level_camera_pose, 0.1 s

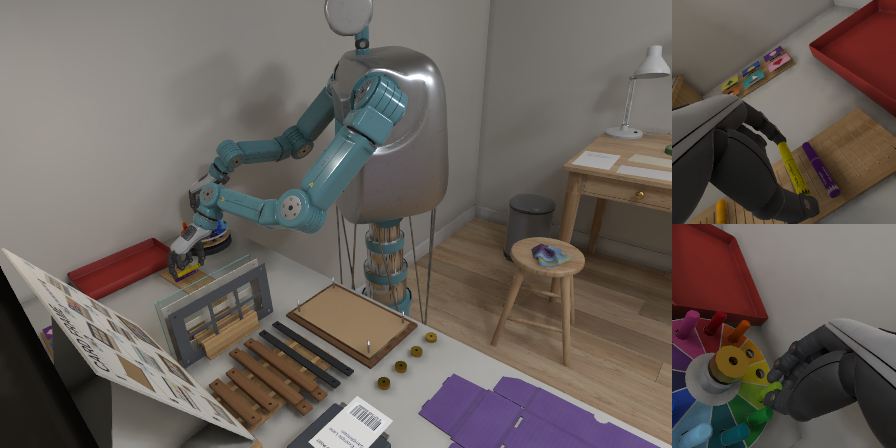R -474 586 1285, -8 100 1, -99 -8 7, 4, tips 15 37 124, 24 59 125, 6 54 125. L -460 633 1022, -15 98 12, 66 0 75, 43, tips 15 -7 124, 15 -87 125, 7 -44 66. Base. Camera 1496, -3 46 89, 100 8 0
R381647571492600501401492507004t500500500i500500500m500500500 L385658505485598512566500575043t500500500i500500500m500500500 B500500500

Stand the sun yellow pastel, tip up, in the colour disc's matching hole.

R381643571492600501401492507008t500499500i500501500m500503500 L385646505485598510569503572028t501487500i501513500m500500498
